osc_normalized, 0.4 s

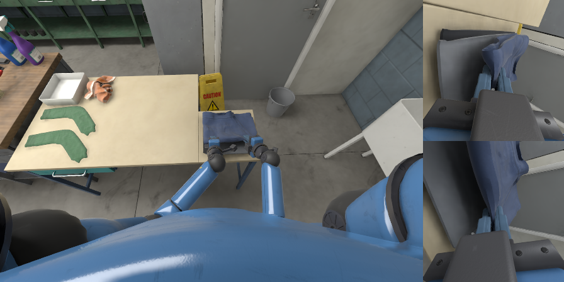R 517 -214 884, 79 20 -58, 59 -1 81, 10. L 519 -40 884, 81 0 -59, 59 0 81, 14. Base. Camera 95 -4 1645, 48 -3 -88, -6 -100 0

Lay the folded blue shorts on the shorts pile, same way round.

[-0.126, -0.012, -0.120, 0.003, 0.016, 0.001, 0.87, -0.128, -0.014, -0.120, 0.002, 0.015, 0.001, 0.82, 0.000, 0.000, 0.000]
